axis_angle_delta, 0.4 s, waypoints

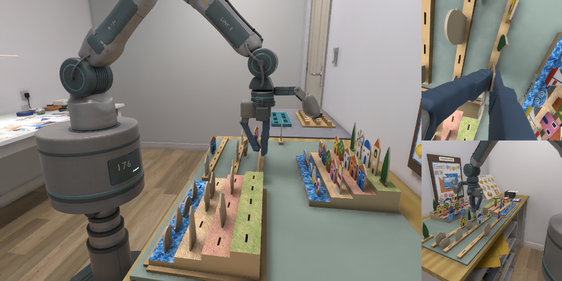R 611 99 78, 0 1 -100, 96 28 0, 2. Base. Camera 822 -616 335, -45 85 -29, 89 46 -3

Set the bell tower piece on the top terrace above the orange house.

position: 0.0 0.0 0.8; gripper: 0.0
base: 0.0 0.0 0.0
